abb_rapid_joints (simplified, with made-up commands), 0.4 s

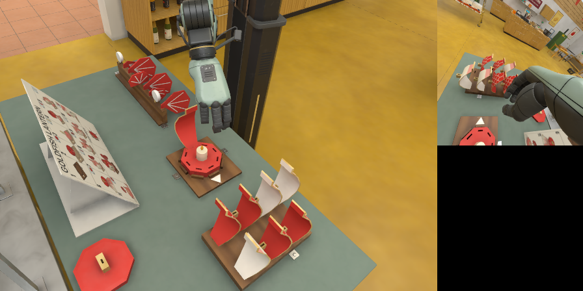R joints -67 -2 128 11 -91 -7, 189 426 1042, -8 2 -100, 18 98 1, 15, tips 19 39 149, 30 73 150, 8 73 150, -13 48 80. Torso joints 787. Base. Camera 440 966 1584, -29 -62 -73, -93 37 6
MoveAbsJ [-67.1,-1.5,128.5,11.5,-90.9,-7.2], v10, fine, tool0;
g_MoveTo 14.7;
Set_thumb [19.1,39.0,148.6];
Set_index [30.3,72.7,149.7];
Set_middle [8.2,72.8,149.9];
Set_ring [-13.4,48.1,79.7];
Set_torso [787.0];
Set_base [0.0,0.0,0.0];

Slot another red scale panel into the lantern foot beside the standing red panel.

MoveAbsJ [-82.3,9.2,116.3,-11.2,-89.2,19.9], v300, fine, tool0;
g_MoveTo 14.6;
Set_thumb [19.2,39.1,148.5];
Set_index [30.3,73.3,149.8];
Set_middle [8.2,72.9,149.9];
Set_ring [-13.4,48.1,79.8];
